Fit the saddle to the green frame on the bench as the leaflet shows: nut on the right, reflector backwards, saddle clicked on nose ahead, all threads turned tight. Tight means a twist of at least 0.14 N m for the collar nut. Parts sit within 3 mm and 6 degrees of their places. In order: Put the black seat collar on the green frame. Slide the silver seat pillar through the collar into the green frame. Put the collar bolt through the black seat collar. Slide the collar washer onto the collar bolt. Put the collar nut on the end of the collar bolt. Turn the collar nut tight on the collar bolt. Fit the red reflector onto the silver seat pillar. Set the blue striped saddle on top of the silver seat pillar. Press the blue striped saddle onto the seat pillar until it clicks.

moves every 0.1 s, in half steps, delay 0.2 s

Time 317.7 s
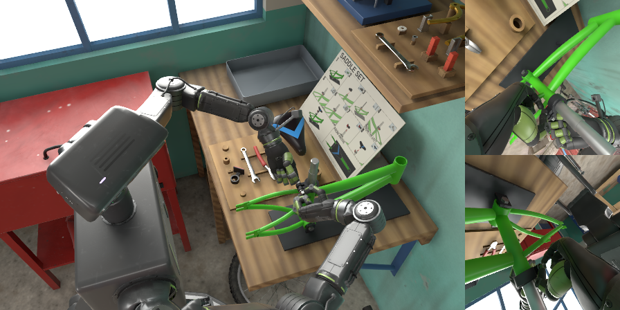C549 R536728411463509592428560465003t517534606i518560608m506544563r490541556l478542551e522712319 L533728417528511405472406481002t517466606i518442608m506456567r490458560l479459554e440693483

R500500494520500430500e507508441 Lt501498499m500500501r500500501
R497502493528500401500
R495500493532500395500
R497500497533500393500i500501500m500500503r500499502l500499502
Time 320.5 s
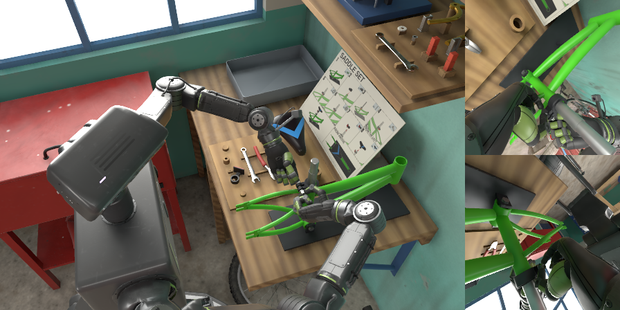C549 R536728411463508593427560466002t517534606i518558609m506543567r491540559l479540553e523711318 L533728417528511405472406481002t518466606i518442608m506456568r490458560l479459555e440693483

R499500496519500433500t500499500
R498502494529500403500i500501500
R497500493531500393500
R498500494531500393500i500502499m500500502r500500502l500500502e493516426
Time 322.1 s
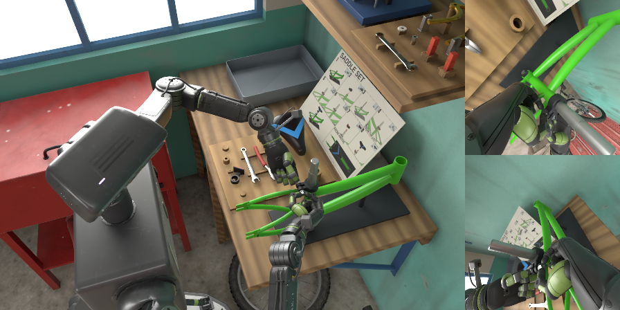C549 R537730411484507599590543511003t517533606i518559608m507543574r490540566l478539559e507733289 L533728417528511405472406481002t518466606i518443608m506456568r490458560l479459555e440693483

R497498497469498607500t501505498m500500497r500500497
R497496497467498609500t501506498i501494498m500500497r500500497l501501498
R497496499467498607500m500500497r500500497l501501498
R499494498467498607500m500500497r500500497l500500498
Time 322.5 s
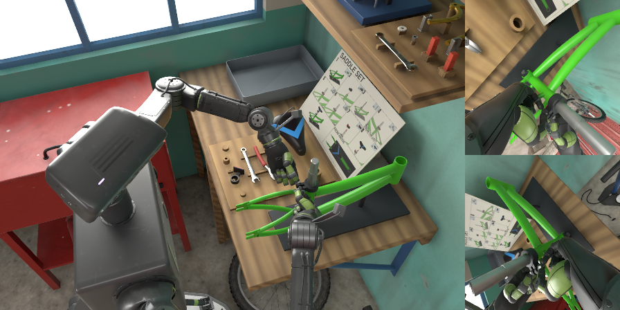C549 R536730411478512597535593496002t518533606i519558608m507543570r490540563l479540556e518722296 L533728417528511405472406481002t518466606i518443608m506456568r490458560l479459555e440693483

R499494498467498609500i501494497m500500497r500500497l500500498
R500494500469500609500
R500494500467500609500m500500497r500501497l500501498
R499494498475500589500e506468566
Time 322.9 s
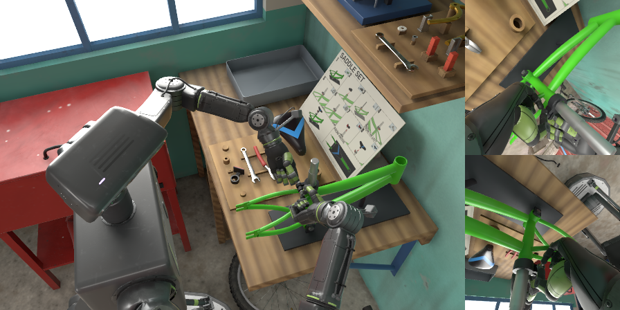C549 R536729410468513594467591477002t518534606i519558608m507543567r490540560l479540554e522717306 L533728417528511405472406481002t518466606i518442608m506456568r490458560l479459555e440693483

R499494498488500546500
Rt500506497m500501498r500501499l500501498
hold
hold
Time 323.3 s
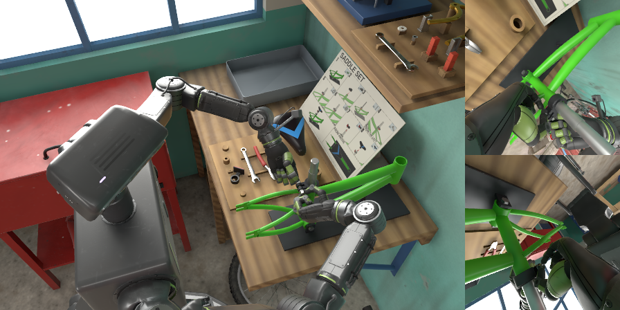C549 R536728411463509593427559466002t518534606i519558608m507544564r490541557l478541552e523711318 L533728417528511405472406481002t518466606i518442608m506456568r490458560l479459555e440693483

R497498499t500503498i500497498
R497500499t500501500i500499500m500499501l500500501
Rt500498500i500502500
R499498498502500493500t500496501i500503500
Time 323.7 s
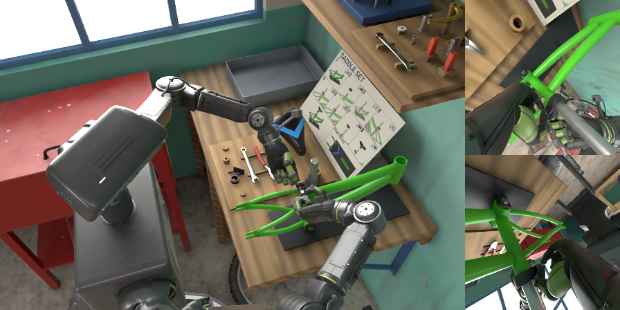C549 R536728411463509593427559466002t518534606i519558608m507544563r490542557l478542551e523711318 L533728417528511405472406481002t518466606i518442608m506456568r490458560l479459555e440693483

R499498496513500456500i500503500
R498500494525500415500t500499500
R497502493530500396500
R498502494531500393500i500501500m500500504r500499504l500500501
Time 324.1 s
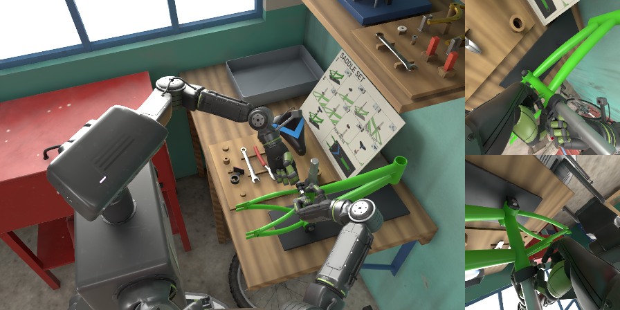C549 R536729411467512593451583472007t518530607i519562608m507543564r490542557l478542552e523713311 L533728417528511405472406481002t518466606i518442608m506456568r490458560l479459555e440693483

R497500497531500393500m500500506l501498504
R497498499531500393500i499501499m500500506e484522437
R499498498530500396500m500500505r500499505l501498505
R499500498530500396500m500500504
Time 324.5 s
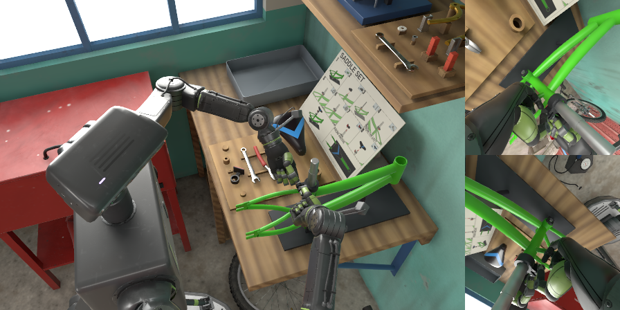C549 R537730410475514596518598491007t518531606i519562608m507543569r490541560l478541554e521717299 L533728417528511405472406481002t518466606i518442608m506456568r490458560l479459555e440693483

R499500498532500395500r500500504l501499503e432578475
R501498497532500400500t500505500i501495500m500500502l500500502
R501500497520502436500
R499502498506502476500r500500501l500500501
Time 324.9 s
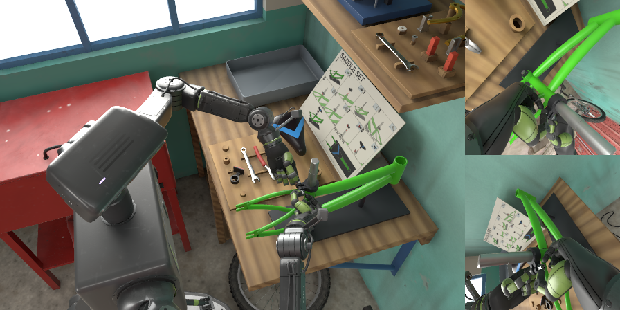C549 R537729411483507598587547512006t518532606i518562608m507543573r490540565l479539559e508732289 L533728417528511405472406481002t518466606i518443608m506456568r490458560l479459555e440693483

R502500499t500498500i499500500
R502500499500502504500t500500499i500498499r500500499
R502500499490502540500t500503498i501496498m500500497r500500497l500500497
R499498498476502582500t500505497i501494497l501500497
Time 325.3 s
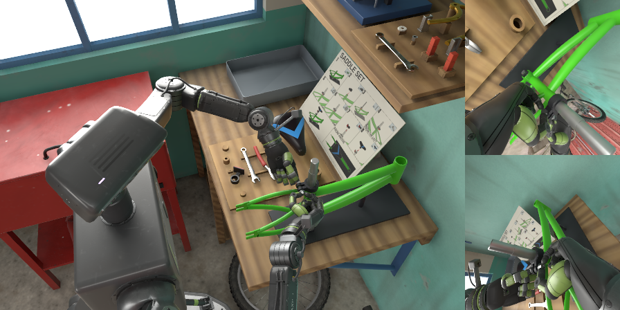C549 R537730411484507598592538512003t518533606i518559608m507543574r490540566l479539560e505734289 L533728417528511405472406481002t518466606i518443608m506456568r490458560l479459555e440693483

R499496496470500604500m500500497r500500497e567432528
R497496499467498609500t501506497i501494497m500500497r500500497l501501497
R499496498467498609500m500500497
R499496498467498609500m500500497r500500497
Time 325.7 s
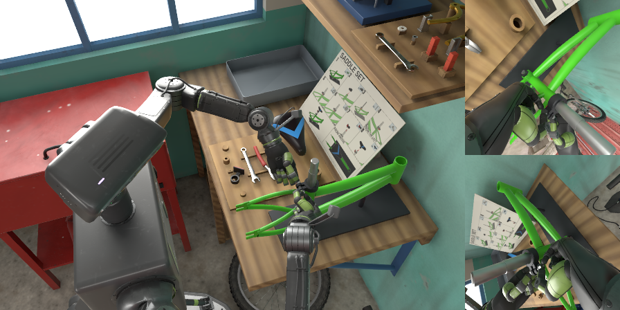C549 R537730411480511597554584501002t518534606i518559608m507543571r490540563l479539557e514726292 L533728417528511405472406481002t518466606i518442608m506456568r490458560l479459555e440693483

R499494498467500609500t500506498m500500497r500500497l500500498
R499494498467500609500
R499494498467498609500m500500497r500501497l500500498
R499494498470498604500t501505498i501495497r500501499e504468578
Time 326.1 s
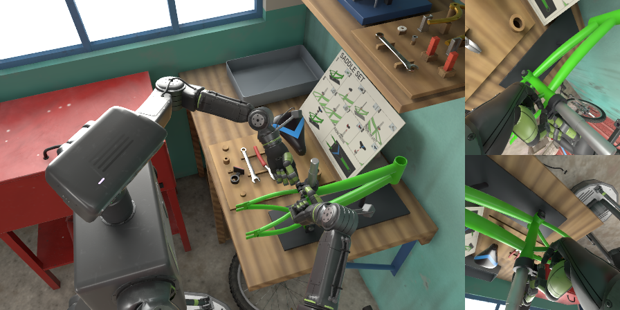C549 R536729410470513595476595479002t518534606i519559608m507543567r490540559l479540554e521717304 L533728417528511405472406481002t518466606i518442608m506456568r490458560l479459555e440693483

R499494498481500567500t500502499i500498499m500500499l500501500
R499494498t500499500i500501500m500500502r500499501l500500501
Rt500497501i500503500r500499501 Lt499497499
R497496497502500495500e508488493
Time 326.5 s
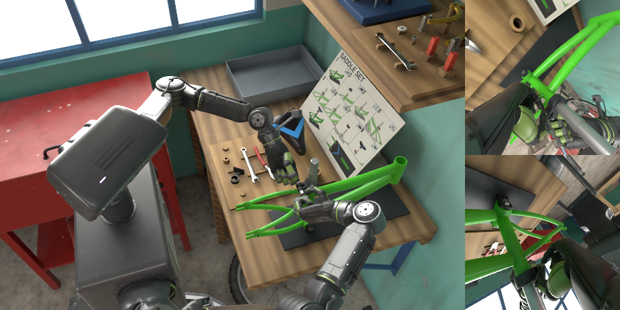C549 R536729411463509593427559466002t517534606i518559608m507543565r490541558l479540553e522712318 L533728417528511405472406481002t517466606i518442608m506456568r490458560l479459555e440693483

R499498496513500461500t500498500e514490460
R498500494524500418500i499501500m500500501r500500502l500500501
R495502493528500397500m500500502
R496500495531500393500m500500504l500499503e490524431
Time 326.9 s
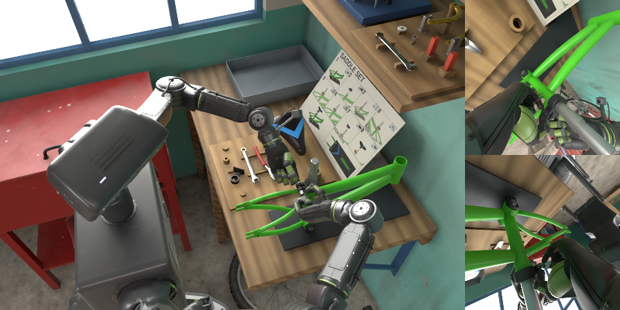C549 R536729410466511593449582472006t517531606i518562608m507543567r491540559l478540553e524711310 L533728417528511405472406481002t516466606i518442608m506456568r490458560l479459555e440693483

R499500496531498393500m500500505r500500502l501499504
R499500498531500393500m499500504
R499498498532500395500m499500503r500500502l500500503
R499498498531500398500r500500502l500500502
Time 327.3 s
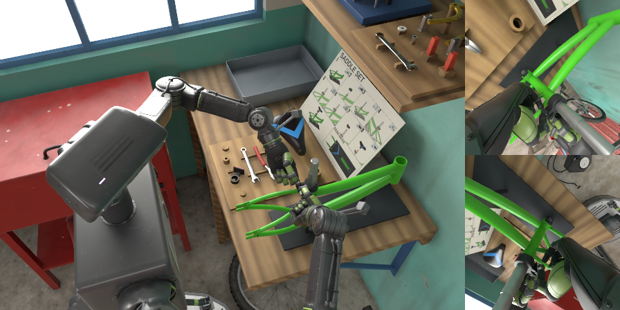C549 R537730410476514596527596493006t517531606i518562608m507543572r491540562l479539557e521717295 L533728417528511405472406481002t516466607i518442608m506456568r490458560l479459555e440693483

R500498500532500395500m500501502e431582477
R502500499531502398500t500503501i500496500r499500503
R500502496521504432500t500505501i501495500
R499500496508502476500t500504500i501494499
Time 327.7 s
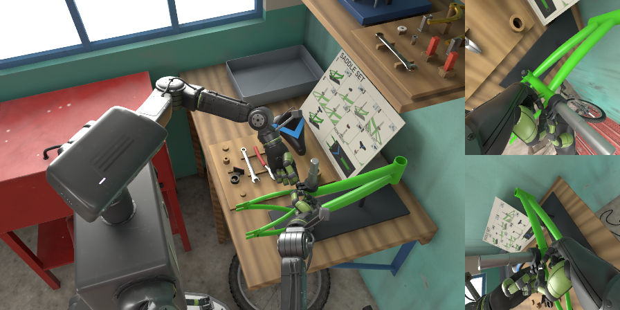C549 R537729411483508598587548511006t517532606i518562608m506543574r490540564l479539559e508732289 L533728417528511405472406481002t516466607i518442608m506456568r490458560l479459555e440693483

R502500499502502495500t500503500i501494500
R502500499501502502500t500499498i500497498
R500498500490500536500t501502497i501496497m500500498r500501498l500500499
R499498498477500580500t501506496i501494495m500500497r500500497l501500497
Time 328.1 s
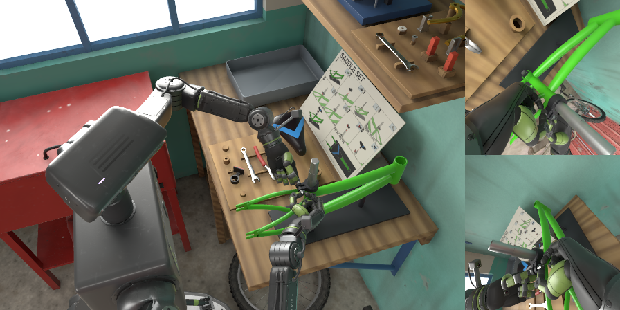C549 R537730410484506599592538512003t517533607i518558609m506544574r490540566l479539559e505735288 L533728417528511405472406481002t516466606i518442608m506456568r490458560l479459555e440693483

R499498496469500602500t501506497i501495497m500500497
R497498497467500607500m500500497r500500497l501501497
R497496499467500607500m500500497r500500497l501501497 Lt501497498i500503499
R499494498467498609500m500500497
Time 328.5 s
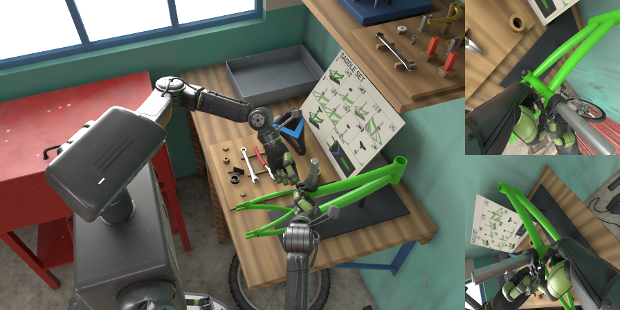C549 R537730410479512597547588499003t518533606i518559608m506544571r490540562l479539556e516724294 L533728417528511405472406481002t516466606i518442608m506456568r490458560l479459555e440693483

R499494498469498607500m500500497r500501497l500500498
R499494498469500609500
R499494498469500609500i501494496m500500497r500501497l500500498
R499494498470498604500e509462574
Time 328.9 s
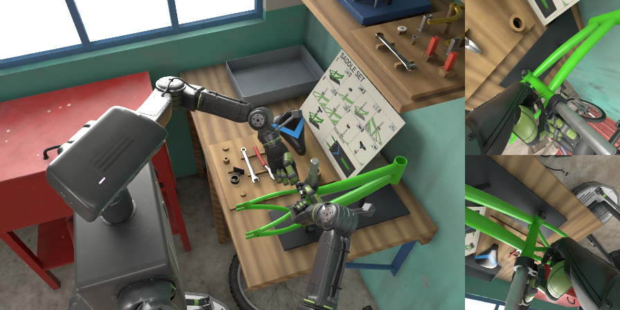C549 R536729410469513594468592477003t518534606i518559608m506544567r490540559l479540554e521717308 L533728417528511405472406481002t517466606i518442608m506456568r490458560l479459555e440693483

R499494498480498570500t500505498m500500497r500501498l500501498
R499496498493500526500
hold
Rm500501498r500501499l500501499 Lt501498500i501503498
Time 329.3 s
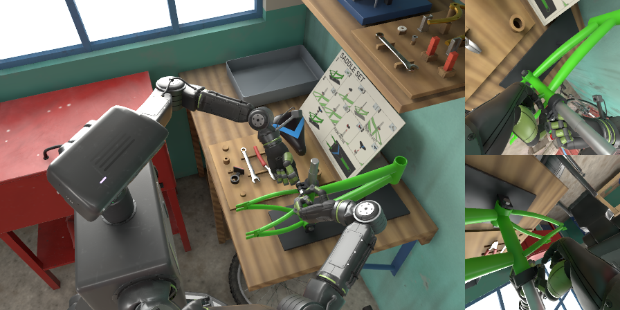C549 R536728410463508592427559465003t518534606i518559608m506544564r490541557l478541552e522712318 L533728417528511405472406481002t517466606i518442608m506456568r490458560l479459555e440693483

Rt500504498i501494497m500501499
Rt500502499i500498499e504492499
R497500499t500499500i500501500m500499501r500499501l500499501
Rt500497501i500503500
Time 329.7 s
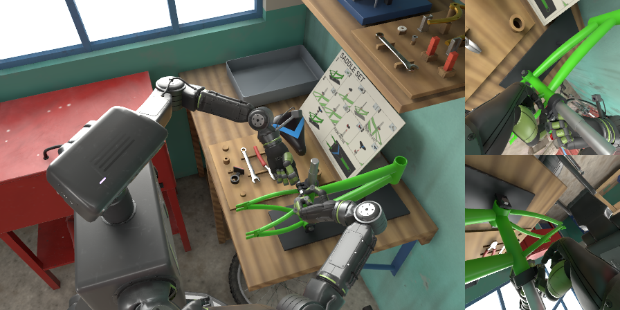C549 R536728410463508593427559466003t517534606i518559608m506545563r490542556l478542551e523711318 L533728417528511405472406481002t517466606i519442608m506456568r490458560l479459555e440693483

R497498497501500497500t500497500
R497498497510500466500
R498500494522500425500t500500499i499501500m500500503r500500502l501500502
R497500493528500401500t500501500m500500506l501499504
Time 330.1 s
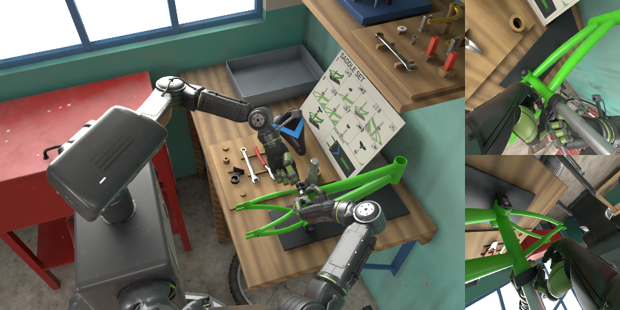C549 R536728411463509593430563466007t517531606i518562608m506544564r490541557l478541552e523711318 L533728417528511405472406481002t517466607i519442608m506456568r490458560l479459555e440693483

R498500494529500399500i500501500m500500506r500499506l501499503
R499500498529500399500t500500501m500500506r500499504l501498503
R499500498531500398500m500500502l501499503
R499500498531500398500m500500504r500500502
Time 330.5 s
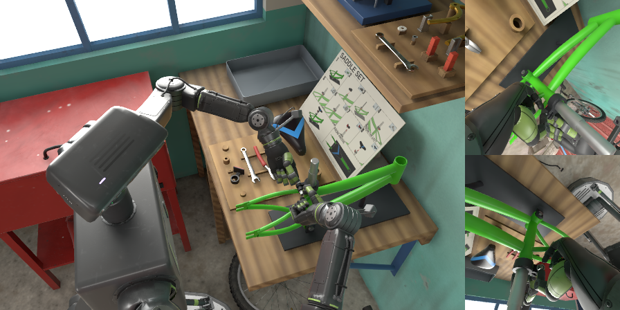C549 R536729410471514595492598483006t517532606i518563608m506544569r490540561l479540555e523715303 L533728417528511405472406481002t517466607i519442608m506456568r490458560l479459555e440693483

R499500498530500400500t500504500i500496500r500500504l500500503
R497498499520500434500t500505500i500494500e476528473
R497498497508502476500
R499498498i501494500
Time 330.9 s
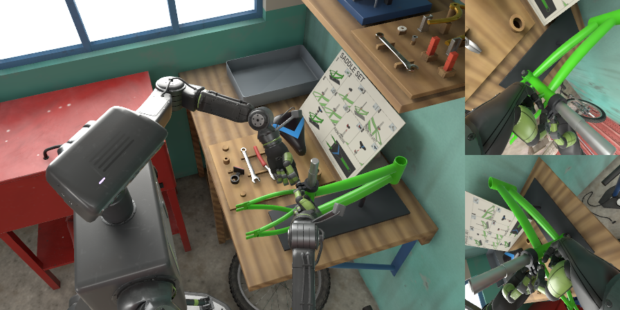C549 R537730410480512597563577504003t517534607i518560609m506543574r491540566l479539559e517723291 L533728417528511405472406481002t517466607i519443608m506456568r490458560l479459555e440693483

R499500498499500503500t500499499i500498498
R500500500490500534500t501502497i501496496m500500498r500501498l500501498
R499498498478502575500t501505496i501495496m500500497r500500497l501500497
R499496498472500599500m500500497l501500497
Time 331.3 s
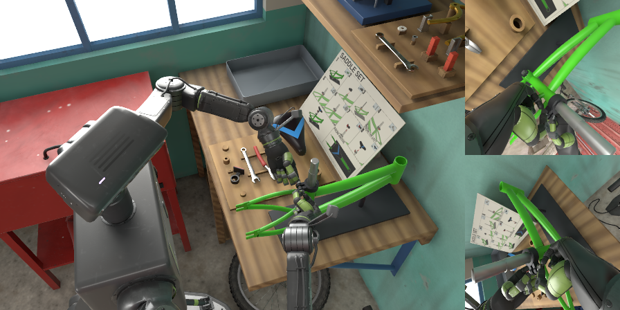C549 R537730410480512597557582501002t517533607i518558608m506543574r491540566l479539559e518722291 L533728417528511405472406481002t517466607i519443608m506456568r490458560l479459555e440693483

R499494498470500604500t501506497i501494498m500500497r500500497l501501497
R499494498470500604500m500500497r499500497l501500497
R500494500470500604500m500500497l500500498
R500492500470500604500m500500497r500500497l500500498
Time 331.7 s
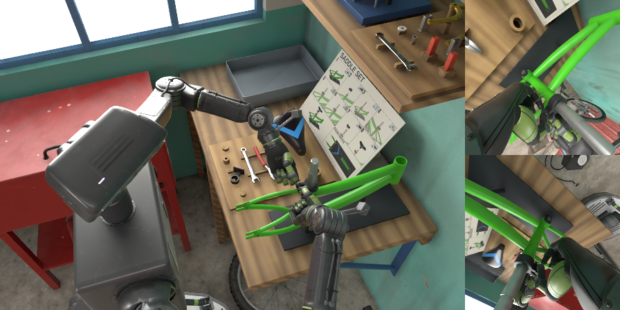C549 R536729410471514595485597481002t517534606i518558608m506544570r490540562l479540555e523715303 L533728417528511405472406481002t517466607i519443608m506456568r490458560l479459555e440693483

R500492500471500601500t501505498i501495497
R500494500483498567500t500502499i500498499m499500500r500500499
R499496498495500526500t500499500i500501500m500500502r500500502l501500501 Lt501497498i500503499
Rt500497501i500503500 Lm500500499r500500499
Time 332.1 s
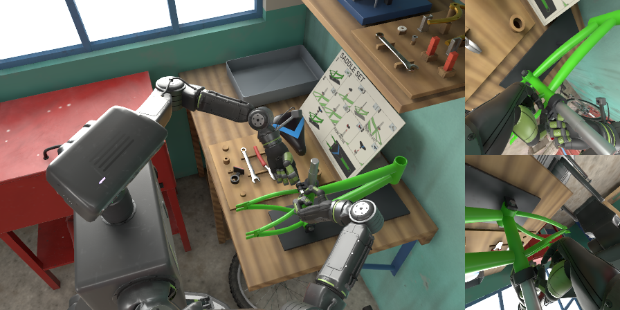C549 R536728410464510593431564466002t517534606i518558608m506544567r491540559l479540553e523712315 L533728417528511405472406481002t517466607i519442608m506456568r490458560l479459555e440693483

R497498497501500497500t500496500i500503500 Ll500500499
R497498497510500464500t500498500e507498474
R499500496522500423500i499503500m500500501l500500501
R498500494529500399500m500500503r500500502l500499502
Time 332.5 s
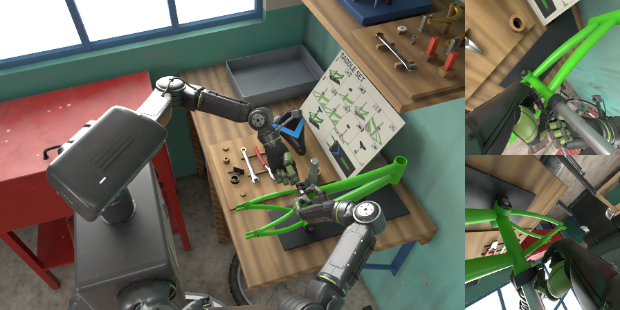C549 R536728411464510593434568468006t517531606i518561608m507544569r491540561l479539554e523712315 L533728417528511405472406481002t518466606i518443608m506456567r490458560l479459554e440693483

R496502495531500393500i499501499m500500504l500500503 Lt500498499m500500501l500500501
R497500497531498393500i500500499r500500502l500500503 Lr500500501
R499500498531498393500m500500502r500500502l500500503
R499500498531500398500m500500502
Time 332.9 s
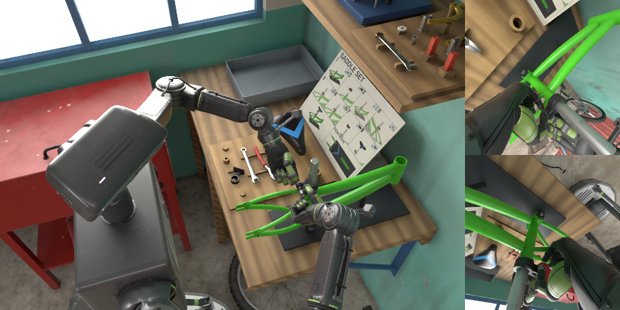C549 R536729410472514595495599484007t517531606i518563608m507543572r491540563l479539557e523714303 L533728417528511405472406481002t518466606i518443608m506456567r490458560l478460554e440692483

R499498498530502400500r499500502e470540456
R499498498531500402500e446566472
R500498500532500400500
R501500497523502422500t500505500i500495500
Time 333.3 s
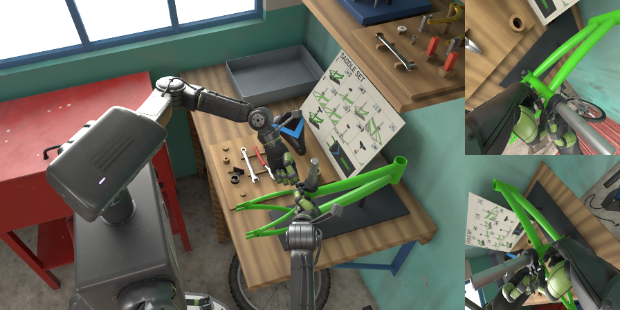C549 R537730411481510598573568507007t517531606i518563608m507543574r490540565l479539559e514725289 L533728417528511405472406481002t518466606i518443608m506456568r490458560l478460555e440693483

R499502498511502463500
hold
R502500499500502500500t500498500i500495500
R501498497493502522500t500499499i500498499
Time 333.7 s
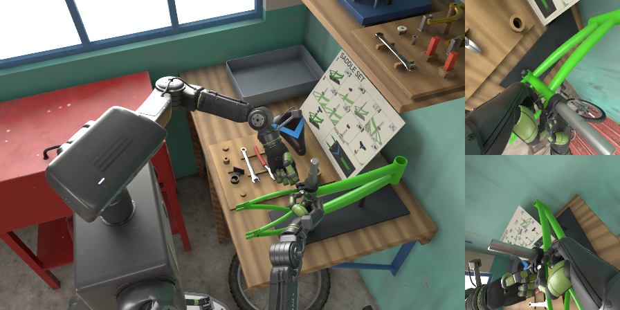C549 R537730411483506598592537513002t517535606i518559608m507543574r490540566l479539559e506734288 L533728417528511405472406481002t518466606i518443608m506456568r490458560l478460555e440693483

R499498498482502563500t501502498i501497498m500500498r500501498l500501498
R499498498472500594500t501504498m500500497r500500497l501500497e566434521
R497496499470500604500t501506498i501496498m500500497
R499496498467500607500i501495497m500500497r500500497l501500498
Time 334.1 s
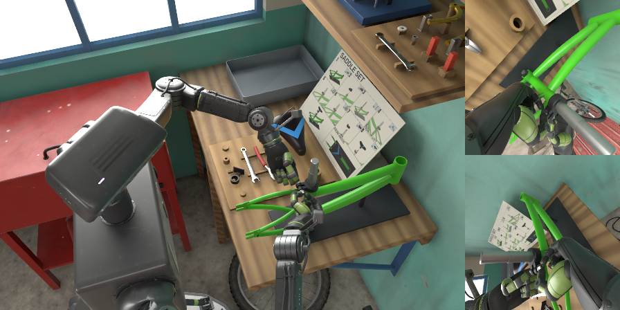C549 R537730411482510598570572506002t518534606i519558608m507543573r490540564l479539558e514727291 L533728417528511405472406481002t518466606i518443608m506456568r490458560l478460555e440693483

R499496498467498609500i501494497m500500497r500500497l500500498
R497494499467498609500t501506498m500500497l500500498
R497494499469498609500i501494497m500500497r500501497l500501498
R499494498469500609500m500500497r500501497l501501498
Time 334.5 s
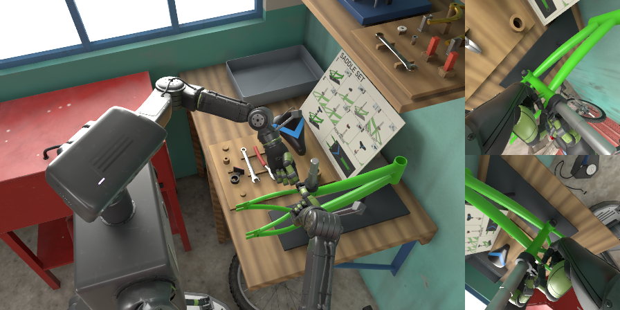C549 R536729410474514596506599487002t517534606i519558608m507543569r490540561l479539555e520719298 L533728417528511405472406481002t518466606i518443608m506456568r490458560l478460555e440693483

R500494500467500609500m500500497l501501498
R500494500476498587500e505468567
R497494499488498546500m500500497r500501498l500501498
hold
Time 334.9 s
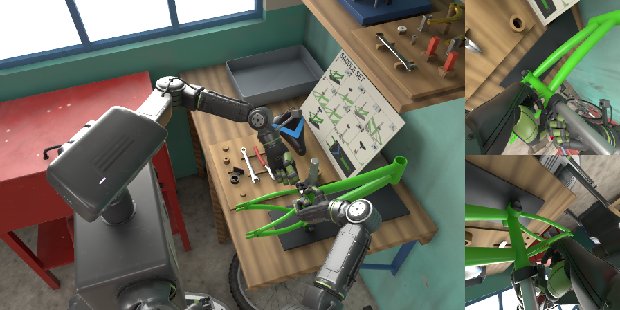C549 R536728411464509593431564467001t518534606i519558608m507544565r490540558l479540553e523712317 L533728417528511405472406481002t518466606i518442608m506456568r490458560l478460555e440693483

hold
Rm500502499r500501499l500501499
hold
Rt500503499i500496498m500501500
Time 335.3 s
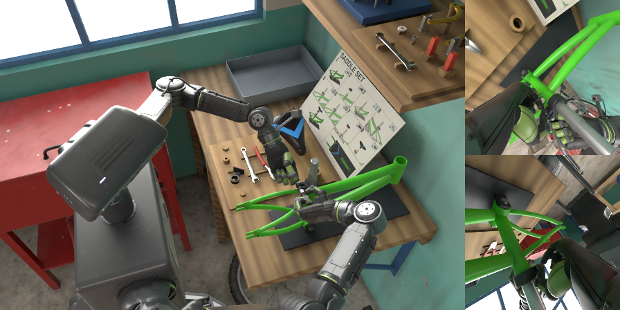C549 R536728410463508592427559465002t518534606i519558608m507545563r490542556l478542551e523711318 L533728417528511405472406481002t518466606i518442608m506456568r490458560l478460555e440693483

R497500499501500497500t500501500i500499500m500499501r500499500l500499500
Rt500498500i500502500
R497498499500500500500t500496501i500504500m500499500
R497498499506500483500i500503500
R499500496517500440500t500499500i500502500
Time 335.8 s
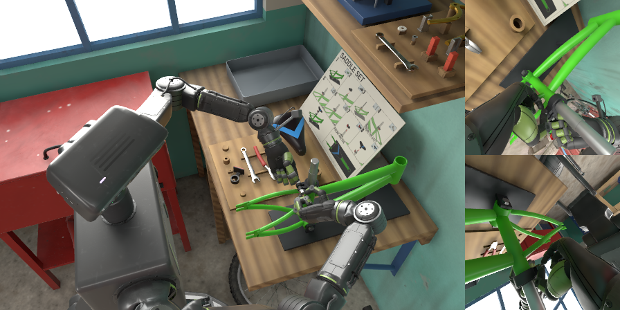C549 R536728410463509592428560466002t518534606i519559608m507544563r490541556l478541551e523711318 L533728417528511405472406481002t518466606i518442608m506456568r490458560l478460555e440693483

R498502494528502406500i500501500m500499505r500500504l501498502
R498500494531500393500m500499507r500499504l501498505
R496500495531500393500i499501500m500499507r500499507
R497498497531500393500m500500506
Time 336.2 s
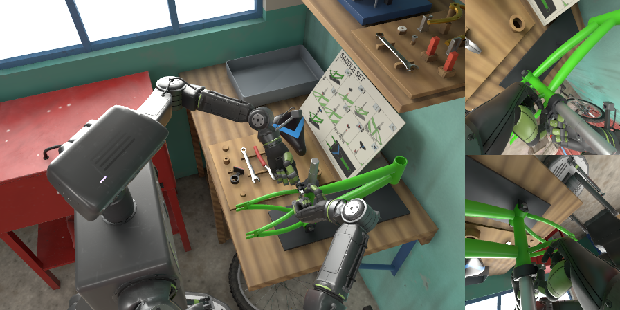C549 R536729411469513594467591477006t518532606i518562608m507543566r490541558l478540552e523714305 L533728417528511405472406481002t518466606i518443608m506456568r490458560l478460555e440693483

R499500498531500393500r500501503l500500502e481524441
R499500498532500395500t500499500r500500502l500500502
R499498498531500398500e448564466
R502498499532500395500r499500502l500500502
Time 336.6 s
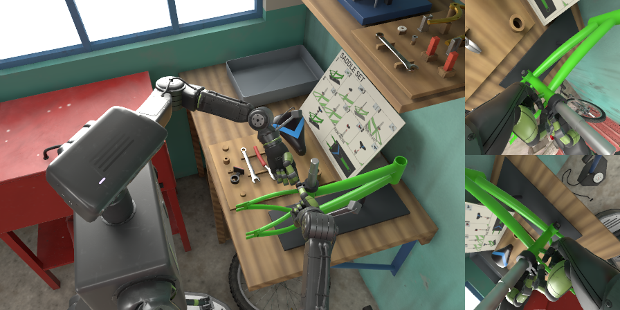C549 R537730411478513597545589498006t518532606i518563608m507543573r491540563l479539556e519720292 L533728417528511405472406481002t518466606i518443608m506456568r490458560l478460555e440693483

R501500497527502410500t500505500i501494499m499501501l500500502
R499502496513502452500t500505500
Ri501495500r500500501
Rt500498500i500499500
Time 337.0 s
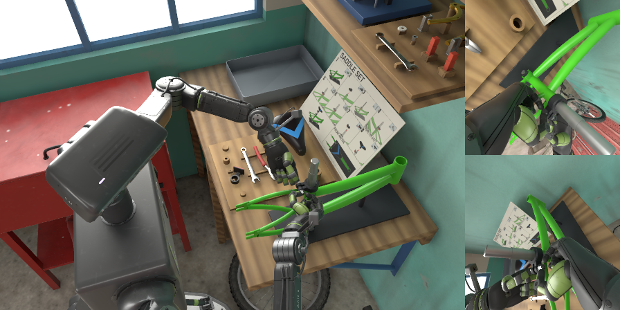C549 R536730411483507598591539513003t518533606i518560608m506543573r490540566l478539559e506733288 L533728417528511405472406481002t518466606i518443608m506456568r490458560l478460555e440693483

R502500499496502517500t500500499i500498499r500500499
R500498500484502558500t500502498i500497498m500500497r500500497l501501498
R497496499474500594500
R497496499469500607500t501504498i501496498m500500497r500500497l501500497
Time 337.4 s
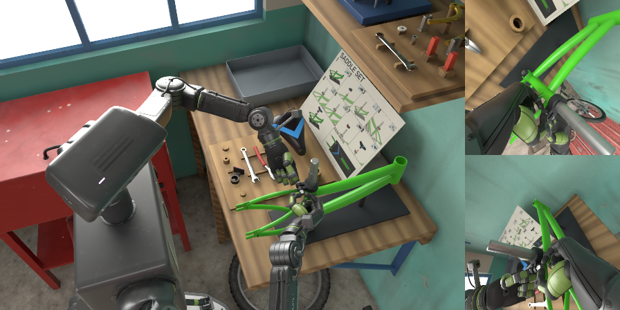C549 R537730411484507598590542512003t518533606i518558608m506544574r490540566l478539559e507733289 L533728417528511405472406481002t518466606i518443608m506456568r490458560l478460555e440693483

R499498498467500609500i501495498m500500497r500500497l500500498
R499496498467498609500t500505498m500500497l500500498
R499496498467498609500i501494497m500500497r500500497l500501498
R500494500467498607500t500506498m500500497l501501498
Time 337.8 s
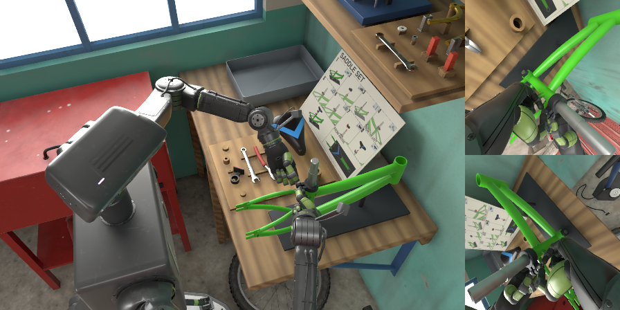C549 R536730411478512597538593497002t518534606i519558608m506544570r490540562l479540556e518722295 L533728417528511405472406481002t518466606i518443608m506456568r490458560l478460555e440693483

R500494500467498609500i501493497m501500497r500501497l501501498
R500494500469500609500 Li501504497
R500494500474500592500t501504499i501496498m500500499r500500499l500500499e505470567 Lt500498500i501503498
R500496500487500548500t500501499i500499499m499500501r500499501l500500501 Li501504498
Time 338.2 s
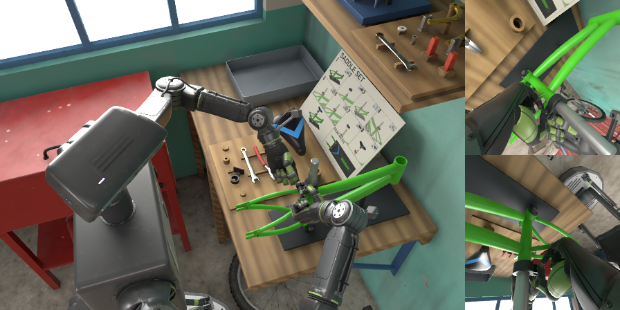C549 R536729411466512593450582472002t517534606i518558608m506544566r490540559l479541554e522714314 L533728417528511405472406481002t518466606i518443608m506456568r490458560l478460555e440693483

Rt500498500i500502500 Li501503498
R499496496499500503500t500496500i500503500
R499498496505500485500t500496501i500503500m500500501
R499500496517500444500t500499500i500503500
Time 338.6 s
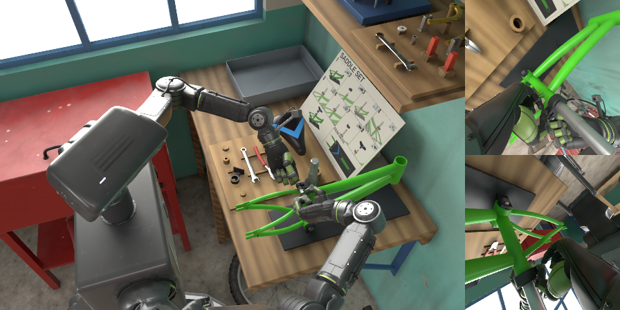C549 R536728411463509593428560466002t517534606i518559608m506544566r490540559l478541554e523712318 L533728417528511405472406481002t517467607i519443608m506456568r490458560l478460555e440693483

R498502494526500408500m500500503r500500502l500499501
R496500495531500393500m500500505l500500502
R497500497533500393500m500500505l500500502e493516426
R497498497531500393500m500500504r500500502l500500502
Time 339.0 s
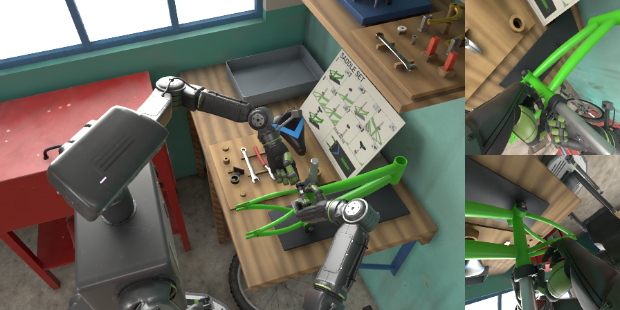C549 R536729411468513594465591476006t517531606i518563608m506544568r490540561l478540555e523715305 L533728417528511405472406481002t517467607i519443607m506456568r490458560l478460555e440693483

R499498498530500394500r500500502
R499500498530500396500m500500502r500500502l500500502 Lt501497498r500500499
R499498498531500398500r500500502e450562466 Lt501496498i500503499m500500499l501500499
R501498497532500395500r500500502l500500501e427584477
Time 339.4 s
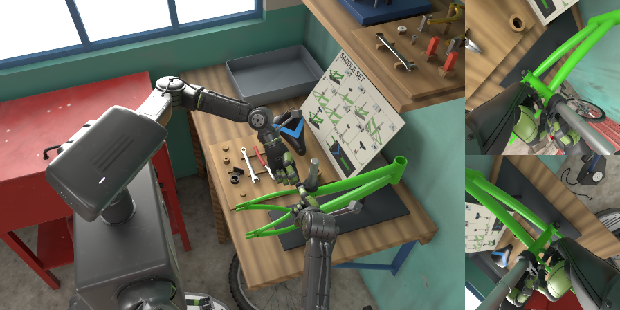C549 R537730411478513597543590498006t517532606i518563608m506543573r490540563l478540557e518720292 L533728417528511405472406481002t517467607i519443607m506456568r490458560l478460555e440693483

R501500497528502407500t500505501i500494500r500501502l501499502
R499502498516502449500
R500500500505502485500
Rt500498499i500499499
